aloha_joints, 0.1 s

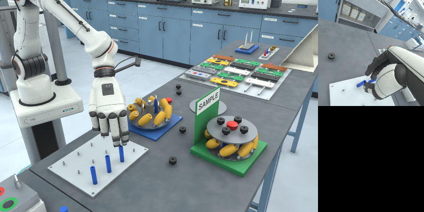R joints -19 20 97 -48 45 50, 707 151 101, 0 1 -100, 94 -33 0, 19, tips 21 46 176, 34 87 178, 9 87 178, -14 57 93, -30 56 85. Torso joints 464. Camera 1399 -117 616, -75 45 -48, 53 85 -2
[-0.325, 0.341, 1.686, -0.831, 0.785, 0.873, 0.14, 0.021, 0.046, 0.176, 0.034, 0.087, 0.178, 0.009, 0.087, 0.178, -0.014, 0.057, 0.093, -0.030, 0.056, 0.085, 0.464]

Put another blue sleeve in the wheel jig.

[-0.325, 0.363, 1.706, -0.853, 0.746, 0.925, 0.14, 0.021, 0.046, 0.176, 0.034, 0.087, 0.178, 0.009, 0.086, 0.178, -0.014, 0.057, 0.094, -0.030, 0.056, 0.085, 0.464]
